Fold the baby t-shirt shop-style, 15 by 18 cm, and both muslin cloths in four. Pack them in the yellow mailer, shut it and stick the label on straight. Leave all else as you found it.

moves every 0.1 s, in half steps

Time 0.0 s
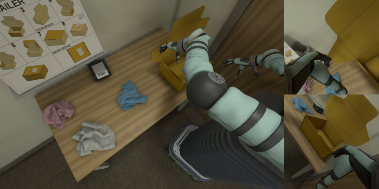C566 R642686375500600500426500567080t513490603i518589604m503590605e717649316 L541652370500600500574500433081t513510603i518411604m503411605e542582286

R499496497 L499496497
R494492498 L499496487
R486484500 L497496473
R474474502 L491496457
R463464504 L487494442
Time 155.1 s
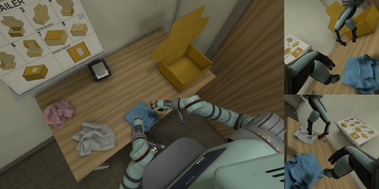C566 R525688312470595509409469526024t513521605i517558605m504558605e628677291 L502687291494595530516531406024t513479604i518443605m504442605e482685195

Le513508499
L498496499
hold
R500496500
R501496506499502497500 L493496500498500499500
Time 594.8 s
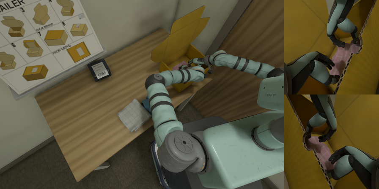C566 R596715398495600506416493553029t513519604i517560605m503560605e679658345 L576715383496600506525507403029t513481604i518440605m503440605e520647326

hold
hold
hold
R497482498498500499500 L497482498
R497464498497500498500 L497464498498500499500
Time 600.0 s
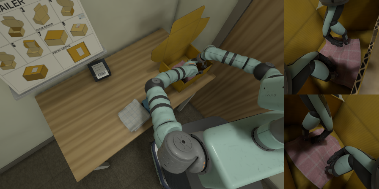C566 R595723399515597479418524552007t512529604i517549605m503549605e662657352 L578723381515597479523476406006t513471605i518452605m503452604e520653324

Lm500498501
Li500498501m501498502
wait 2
Ri501501500
Lm500497501
L497500501
R498498499 L496500502m499497501
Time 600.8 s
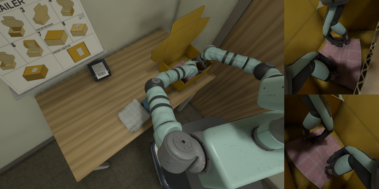C566 R595723399515597479418524552007t513529604i518549605m503549605e662657352 L578723382515597479523476406006t513471605i518452605m504452605e520653324

L495498504i501497500
R499498502502500501500 L493498507
Ri499500500 L492500509502500501500
R499498502 L492500509m500496501
L490498508
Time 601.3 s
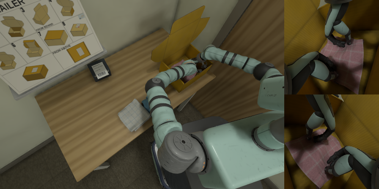C566 R594724400515597480418523552007t513529604i518549605m503549605e661657352 L576723384515597480523477406007t513471605i518451605m503451605e520652324

R499498502502500501500 L489498509
L492498509502500501500i500498501
L494498505
R498498499 Li499498501
Rt500501501m500501501
L498500499
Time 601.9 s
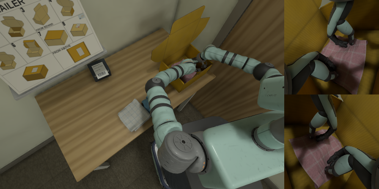C566 R594724400514597480417522552007t513529604i517549605m503549605e661657352 L575723386514597480523477405008t513471605i518450606m504450605e520652324

hold
Rm500502501
R498494499t500498499i500503500m500505500 L497494498t500503500i500495501m499494502
R500480500503500502500t500497499i501504500m500506500 L497484498503500502500
R500464500507500505500t500496499m500506500 L495468497506500502500i500495500
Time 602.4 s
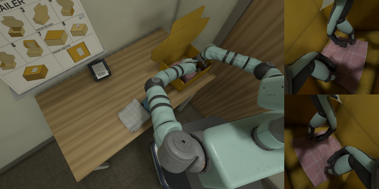C566 R594721401513597482417521552011t513528604i518552605m503553605e662657352 L574721386513597482523479405014t513473605i517447606m503446607e520652324

R500448500509500504500i500501500m500501500 L496450495509500504500m500498500
R500436500509498504500t500499500m500499500 L495436494510498507500i500501499m501502499
R499432497510498507500 L496432495510498507500
R499432497509500508500 L498434496510500507500i500502500
R501432498508500506500 L498434496508500506500m500502499e493458510
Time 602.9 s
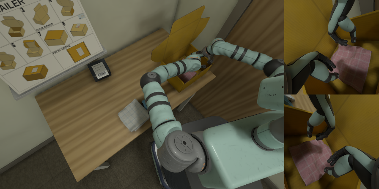C566 R594704401507599491416511553013t513526604i518552605m503553605e670650352 L573705386507599491525490404014t513474605i517447605m504447606e515644326

R499432497507500505500 L499434497507500505500
R501432496507500505500 L499434497507500505500
R499432494508500506500 L501432496508500506500
R499432494508500506500 L501432496508500506500
R501438496507500505500 L501436496505500506500
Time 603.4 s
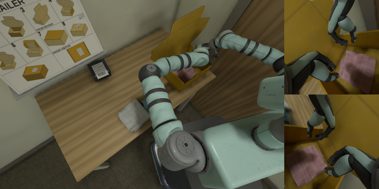C566 R595688401502600498416503554013t513526604i518552605m503553605e676642352 L573689386503600498525497403013t513474605i517447606m503448605e513632328

R501450496505500503500 L499448497504500505500
R499464494503500502500 L498464496503500502500
R499482497502500501500 L498482496
hold
hold
hold
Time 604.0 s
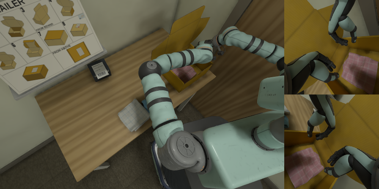C566 R595681401500600500416500554013t513526604i518552605m503553605e678639352 L573681385500600500525500403013t513474605i517447606m503448605e513627328

R487496484500504500500t500496500i500504500m500504500 L486498488502504501500t500504500i500497500m500496500
R475496470500510500500t500490500i500510500m500509500 L473498479502510501500t500509500i500491500m500491500
R460496455500516500500t500485500i500515500m500515500 L456496469500516500500t500514500i500486500m500485500
R451496444500520500500t500483500i500516500m500516500 L444496461500520500500t500517500i500483500m500483500
R447496439500520500500 L442498457500522500500
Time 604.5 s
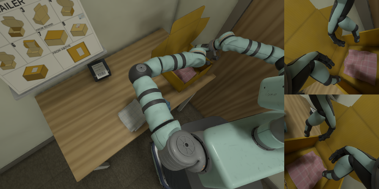C566 R589681394500600500421500561034t512516605i518563605m503563605e675639353 L567681381500600501516501401033t513483605i517438606m503437605e501628324

R447498439500520500500 L444498458498522499500
R449496440500522500500 L444496458498522499500
R450496439500522500500i500501500 L444496458499522502500
R450496439500522500500 L444498458499520502500
R449498440500522500500 L443498460500520500500
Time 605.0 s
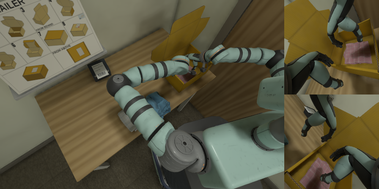C566 R575681377500600501435500576052t512506604i518571605m503572605e663639357 L551681369500600501495501400053t513493605i517428606m503428605e481628311

R449498440499522502500 L443498460500522500500
R449496440499522502500 L444498458498522499500
R449496440500522500500 L445496460497520501500e450484439
R451498441500520500500 L447496461499520502500e456482438
R463498452498516499500 L457498468500518500500e466486447
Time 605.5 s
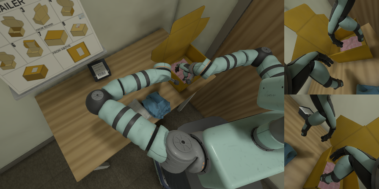C566 R560681359500600501454499589053t512506604i518572605m503572605e643639359 L534681357500600501473501404053t513494605i517428606m503428605e466625293

R475496466498512499500 L470498477500512500500
R488496482 L486498488
L499496497
hold
hold
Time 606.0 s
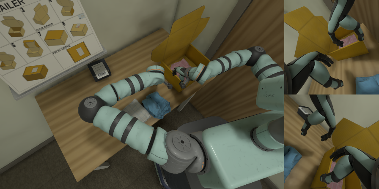C566 R556681355501600500458500591053t512506604i518572605m503572605e636637359 L530681354500600501468501405053t513494605i517428606m503428605e464624288

hold
hold
hold
L504496498
L506496499
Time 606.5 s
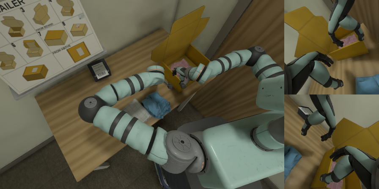C566 R556681355501600500458500591053t512506604i518572605m503572605e636637359 L530681353500600501468501405053t513494605i517428606m503428605e464624288

hold
R504498498
hold
B500500503
B500500513
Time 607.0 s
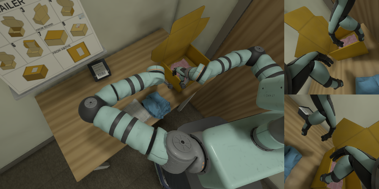C566 R556681354501600500458500591053t512506604i518572605m503572605e636637359 L530681353500600501469501405053t513494605i517428606m503428605e464624288

B500500527
B500500540
B500500551
B500500561
R501496498 B500500568
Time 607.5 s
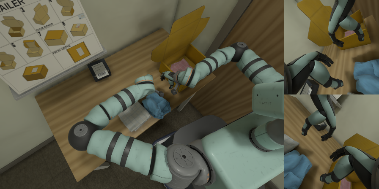C566 R540681347501600500444500583053t512506604i518572605m503572605e618637365 L515681342500600501485500401053t513494605i517428606m503428605e460624266

B500500572
B500500572
B500500570
B500500566
B500500558
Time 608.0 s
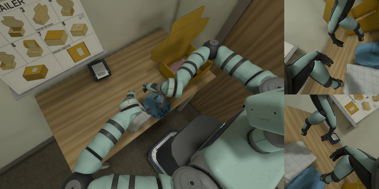C566 R517681330501600500424500565053t512506604i518572605m503572605e588637368 L494681318500600501512501401053t513494605i517428606m503428605e462624230

B500500548
B500500537
B500500523
B500500509
hold
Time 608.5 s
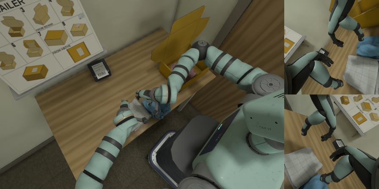C566 R509681320501600500416500555053t512506604i518572605m503572605e575637367 L488681306500600501523501403053t513494605i517428606m503428605e466624215

hold
R501512498 L501512498 B500500500
R501528496 L501528496
R499544494502498501500 L500546493500498500500
R496558495 L498558492
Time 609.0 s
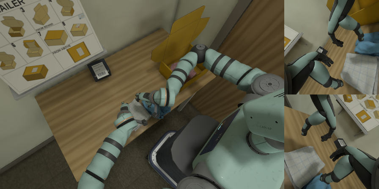C566 R509687320500600501416500554053t512506604i518572605m503572605e575642366 L487687305500600500524500403053t513494605i517428606m503428605e466628215

R498566496501498503500 L498564492502496501500
R499562494 L501562491
R501548496501498503500 L500550493
R501534496 L501534496
R501516498 L502516497
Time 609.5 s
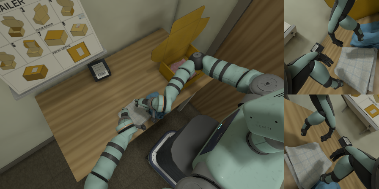C566 R507703318499600501415499553053t512506604i518572605m503572605e576652363 L487703303500600501526501403053t513494605i517428606m503428605e467638213

R503504499
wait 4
R502496501
hold
hold
hold
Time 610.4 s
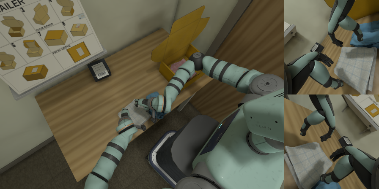C566 R507703319499600501415498553053t512506604i518572605m503572605e576653363 L487703303499600501526501403053t513494605i517428606m503428605e467638213

R504504501500498500500 L506504499500498500500
R507514500 L510514500500496500500
R508524498500496500500 L512524501500496500500
R508532498 L513532499499496502500
R508534498500496500500 L513536499499496502500
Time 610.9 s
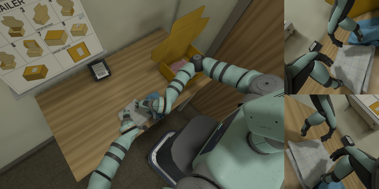C566 R508709319499600501414499551053t512506604i518572605m503572605e578656363 L488709303499600501529501404053t513494605i517428606m503428605e468643214

R507534497500494500500 L513534499502496501500
R507536497 L511534498502494501500
R507536497499496502500 L511536498500494500500
R507534497499496502500 L508536498e507524507
R506534499500498500500e503510495 L508534498500498500500e508520506
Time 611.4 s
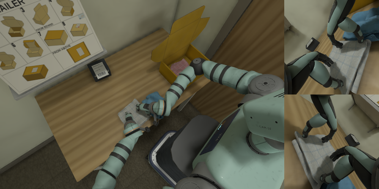C566 R510720318499600501412499547053t512506604i518572605m503572605e581661361 L491721303499600501533501406053t513494605i517428606m503428605e470652215

R506526499500498500500 L506526499
R504518498 L504518498
L504508498
R503500499
L503498499
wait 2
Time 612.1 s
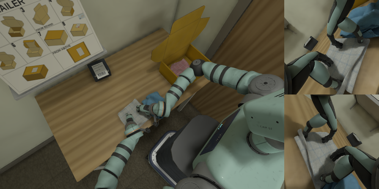C566 R510724318499600501412499547052t512507604i518572605m503572605e581662360 L491724303499600501533501406053t512493605i517428606m503428605e472655216

R503500499
L503500499
hold
R502500501
Rt501499500 L501500498
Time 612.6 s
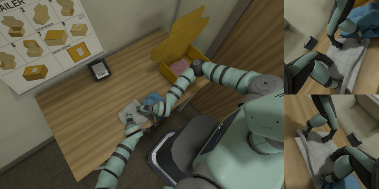C566 R510725318499600501412499547052t513507604i518572605m503571605e581663360 L492725303499600501533501406052t513493605i517428606m503428605e472655216

R503500499
Rm500501500 L502500501
L502502501t500501499
R500500500t500499500
hold
R503500499
Rm500502501
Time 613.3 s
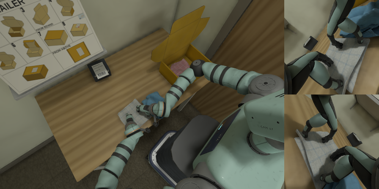C566 R510725318499600501412499547052t513507604i518572605m503572605e581663360 L491725303499600501533501406053t513494604i517428606m503428605e472655216

Lt500500501
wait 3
R502502501
L501502498
hold
Rm500502501 L501500498m500499501
Lt500501500
Rt499499500 Lm500500501
Rm500503500
hold
Rt500502500i500497500m500498500 Lt500498500i500502500m500503500
Rt500505500i500495500m500495500 Lt500496500i500504500m500505500
hold
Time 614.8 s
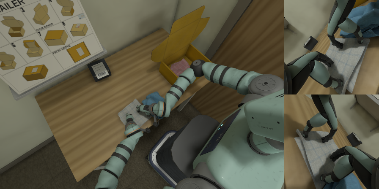C566 R510725318499600501412499547051t513507604i518571605m504571605e581663360 L491725303499600501533501406052t513493605i517429606m503429606e472655216

R503502499t500505500i500495500m500495500 Lt500495500i500504500m500506500
Rt500505500i500495500m500495500 Li500505500m500506500
Rt500505500i500495500m500495500 Lt500495500i500505500
Ri500495500m500495500 Li500505500m500506499
Rt500505500i500495500m500495500 Lt500495500i500506500m500506499
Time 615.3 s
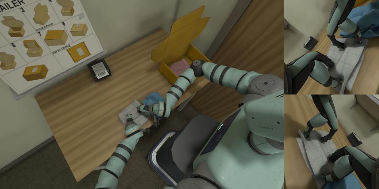C566 R510725318499600501411499546042t513511604i518565605m504566605e581663360 L492725303499600501533501406041t513489605i517436606m504435606e472655216

Ri500495500m500495500 Li500506500m500506500
Rt500505500i500495500m500495500 Lt500495500i500506500m500505500
Rt500505500i500494500m500495500 Lt500495500i500507500m500505500
Rt500505500i500494500m500495500 Lt500495500i500507500m500506500
Rt500505500i500493500m500495500 Lt500494500i500507500m500506500
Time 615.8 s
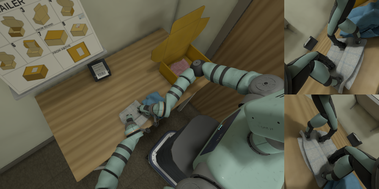C566 R510725318499600501411499546034t512514605i518560606m504560605e581663360 L492725303499600501533501406031t513487605i517445606m504441606e472655216

Rt500505500i500493500m500495500 Li500508500m500506500
Rt500506500i499492499m500495500 Lt500494499i500508499m499506499
Rt500506500i499497499m500494500 Lt500493499i500509499m499506499
R503504499t500506500m500494500 Lt500493500i500509499m500506500
Rt500507499m500494499 Li500508499m500505500
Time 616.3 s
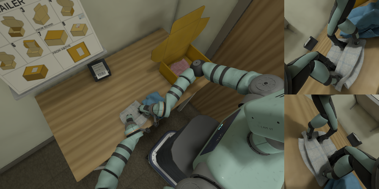C566 R510725318499600501411498546026t512517605i518557606m504555606e581663360 L491725303499600501533501406019t513482604i518451606m503448605e472655216

Rt500507499m500498499 Lt500494500i500509498m500505500
Rt500507499 Lt500493500i500508498m500506500
R503502502t500506500 Lt500492499m500506499
Lt500492499m500507499
Rt500506500m499499500 Lt500492499m500502499
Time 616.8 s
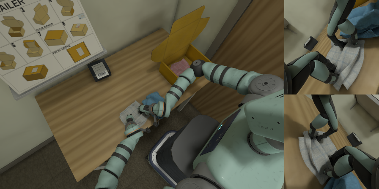C566 R510725318499600501411499546020t513522605i518556605m504554605e581663360 L492725303499600501533501406007t513477605i518461605m503453606e472655216

Rt500503500i500498500 L501500498t500496499i499499500m500502499
R502504501t500509498i500494499m500497499 Lt501490498i499503499m500504498
Rt501515495i500490497m500494498 L500502500t501484495i499508496m500507497
Rt501519493i500488496m500493497 Lt502481493i499511495m501508496
Rt501515495m500494498 Lm501507497
hold
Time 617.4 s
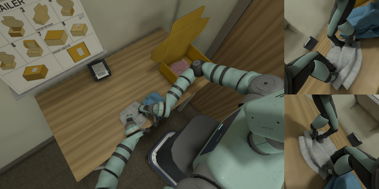C566 R510725318499600501411499546006t514532603i518551604m503551604e581663360 L492725303499600501533501406002t513473604i517461604m504455605e472655216

Lt502483494
L501502498
Rm500496499
Ri499492498
R503504502
Rt500510496m500495498
Ri499492497
R504502501
hold
R503504502
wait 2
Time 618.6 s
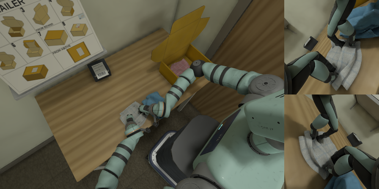C566 R510725318499600501411498546005t514532603i517550604m503550604e581663360 L492725303499600501533501406002t512473604i515461604m504456605e472656216

hold
hold
L499504497
L499502497
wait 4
R503502502
hold
hold
R502502501 L501502498
L503502499
R500500500
L504500501
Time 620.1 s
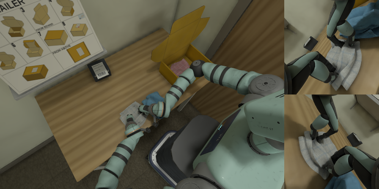C566 R510725318499600501411499547004t514532603i517550604m503550604e581663360 L492725303499600501533501406002t512473604i515461604m504456605e472656216

hold
hold
R503500499
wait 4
R502492501 L502494501
R501486503 L501488503
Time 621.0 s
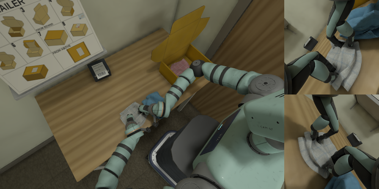C566 R509724318499600501412499547003t514533602i517549604m503548604e581663360 L492724303499600501533501406002t512473604i515461604m504457605e472656216

R499478504 L501478503
R501470503 L499470502
R501466503 L498468503
R501466503 L499468504
R499468504t501509497 L499468504
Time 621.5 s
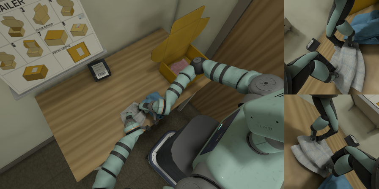C566 R509717319499600501411499547002t514534602i517549604m503548604e580660362 L491717304499600501533501406000t512472604i515460604m504459604e470652216

R499470504 L499470504501500498500
R501474503 L501476503
R500480500500502500500i500492498 L500482500
R500488500 L500488500
Rm500497499
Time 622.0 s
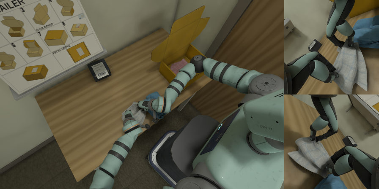C566 R508712319499600501412499547002t514534602i517549604m503548604e580657363 L490712305500600501533501406000t512472604i515460604m504459604e469648216

Rt501510496m500496499
Ri500492497
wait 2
R504502498500498500500 L504504498
R505510496 L505510496
R505516496500498500500e500504500 L505516496501498503500
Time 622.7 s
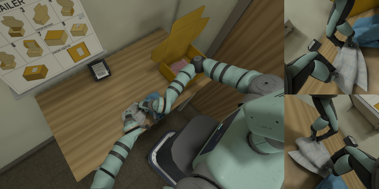C566 R508714319499600501411499546002t514534603i517549605m503548604e580658362 L491714304500600502533501406000t512472604i515460604m504459604e470649216

R507520497500496500500e501504498 L505520496
R508524496500496500500e504510498 L505522493500498500500
R506524495500496500500 L506522492500496500500
R506524495500496500500 L506522492
R505522496502494501500 L506520492500496500500
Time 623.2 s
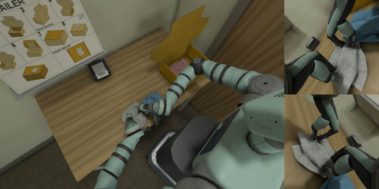C566 R510721318499600501410499543002t514534603i517549605m503547604e581661362 L492721303499600502536502407000t512472604i515460604m504459604e471654215

R505518496 L505516493500496500500
R505512496499498502500 L503510495499496502500
R504506498 L504504498
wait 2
Ri500492497
hold
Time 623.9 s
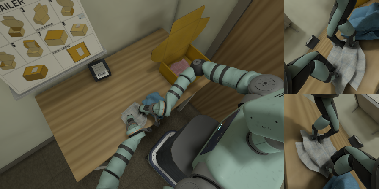C566 R510724317498600501409498541002t514534603i517549604m503547604e581662361 L492723302499600501538501408000t512472604i515460604m504459604e473657215

L501494498t502491497i502504498m499496500
L501492498t501505500i502488502m499483502
L500490500t501515500i502476501m500478501
L500488500501500498500t500519501i502473501e494488501
L501488498t500514501m500486500e494488501
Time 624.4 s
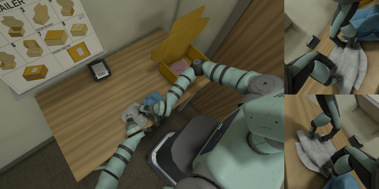C566 R510724317499600501409498541002t514534603i517549604m503547604e582662361 L492722302499600502538502408029t513483604i517442606m504440605e472655215

L499488497t500507500i501491499
L501488498t500502500
hold
L502494501
hold
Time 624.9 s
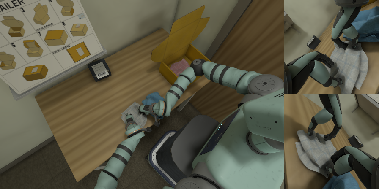C566 R510724317499600501409498541002t514534603i517549604m503547604e582663361 L492720302500600502538502408044t513490605i518433605m503433605e471654214

hold
hold
L501488498t500505500i500495500m500495500
L501480498t500510500i500489500m500489500
L500476500t500510500
L500476500i500493500
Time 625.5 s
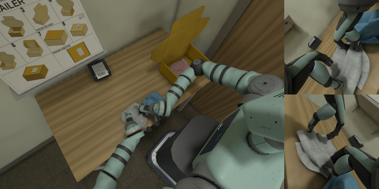C566 R510724317499600501409498541002t514534603i517549604m503547604e581663361 L491718302500600502538502408057t513495605i518426605m503426606e471652214

L498476499
L498478499499498502500
L500484500
L503492499500500500500
hold
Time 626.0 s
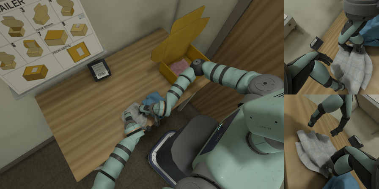C566 R510724317499600501409498541002t514534603i517549604m503547604e581663361 L491713301499600501539501408066t513500605i518421605m503422605e470650214

hold
L502498501
hold
Lt500499500i500502500m500502500
R503498499499498502500 L506498502500498500500t500498500i500503500m500501500
R503498499497498505500 L509498501500494500500t500493501i500506501m500503500
R503498502493498510500 L512500504500492500500t501500500i500502500m500501500
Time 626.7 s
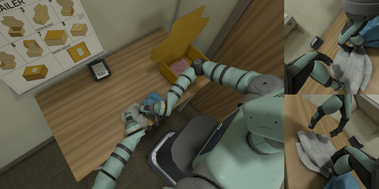C566 R510724317497600499408498540002t514534603i517549604m503547604e582663362 L491713302500600501541501409062t513498605i518424605m503423605e470651214

R503496502492498511500 L517502504502490501500t500494500i500504500m500503500
R504496501489496512500 L517504504502490501500t500502499i500498500m500499500
R504496501489496512500 L512506504500490500500m500499500
R502498501491496513500 L510508502498490499500i500497500m500499500
R502498501491496513500e519500508 L509510501500490500500t500501500
